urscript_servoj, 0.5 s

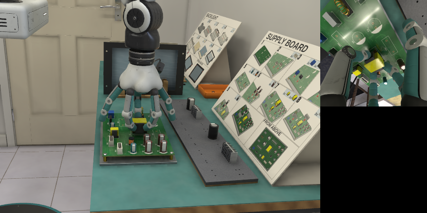R joints 30 37 121 2 21 57, 448 -217 56, 1 1 -100, 1 -100 -1, 36, tips 0 -24 145, 88 -29 145, 16 22 146, -16 21 146, -88 -29 146. Torso joints 746. Base. Camera 366 -926 376, 17 92 -36, 99 -16 7
servoj([0.5315, 0.6432, 2.1106, 0.0425, 0.3752, 0.9946])
rq_move(197)
set_thumb([0.000, -0.024, 0.145])
set_index([0.088, -0.029, 0.145])
set_middle([0.016, 0.022, 0.146])
set_ring([-0.016, 0.021, 0.146])
set_little([-0.088, -0.029, 0.146])
set_torso([0.746])
set_base([0.000, 0.000, 0.0000])

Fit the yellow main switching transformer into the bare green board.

servoj([0.5207, 0.6669, 2.0975, -0.0071, 0.3745, 1.0430])
rq_move(222)
set_thumb([0.000, -0.015, 0.141])
set_index([0.089, -0.029, 0.145])
set_middle([0.002, 0.016, 0.140])
set_ring([-0.001, 0.012, 0.139])
